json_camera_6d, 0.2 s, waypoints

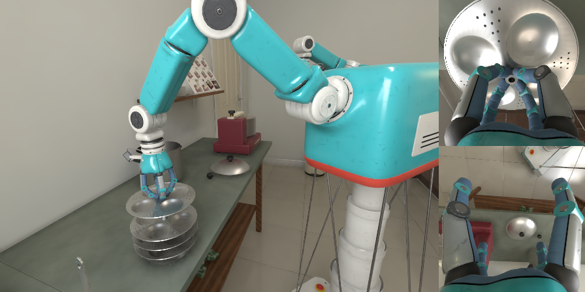R 388 -249 1036, 5 96 29, -89 18 -42, 126, tips 0 -73 123, 72 0 123, 0 72 123, -72 0 123. L -161 133 599, 7 95 30, -43 -24 87, 10, tips 0 11 121, 11 0 121, 0 -13 121, -13 0 121. Base. Camera 467, -5 -96 -29
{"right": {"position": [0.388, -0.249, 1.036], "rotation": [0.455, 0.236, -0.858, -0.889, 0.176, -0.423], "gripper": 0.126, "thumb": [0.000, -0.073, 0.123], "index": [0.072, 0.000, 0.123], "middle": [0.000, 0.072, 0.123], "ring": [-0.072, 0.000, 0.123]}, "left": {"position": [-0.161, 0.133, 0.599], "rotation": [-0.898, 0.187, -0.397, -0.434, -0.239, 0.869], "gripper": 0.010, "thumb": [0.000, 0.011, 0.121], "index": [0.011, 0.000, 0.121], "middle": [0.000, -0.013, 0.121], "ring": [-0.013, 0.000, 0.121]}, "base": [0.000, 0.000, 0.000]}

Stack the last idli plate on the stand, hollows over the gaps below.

{"right": {"position": [0.388, -0.249, 1.036], "rotation": [0.455, 0.236, -0.859, -0.889, 0.176, -0.423], "gripper": 0.126, "thumb": [0.000, -0.073, 0.123], "index": [0.072, 0.000, 0.123], "middle": [0.000, 0.072, 0.123], "ring": [-0.072, 0.000, 0.123]}, "left": {"position": [-0.160, 0.138, 0.601], "rotation": [-0.902, 0.185, -0.390, -0.426, -0.240, 0.872], "gripper": 0.000, "thumb": [0.000, -0.007, 0.108], "index": [-0.012, 0.000, 0.104], "middle": [0.001, 0.013, 0.102], "ring": [0.014, 0.000, 0.103]}, "base": [0.000, 0.000, 0.000]}
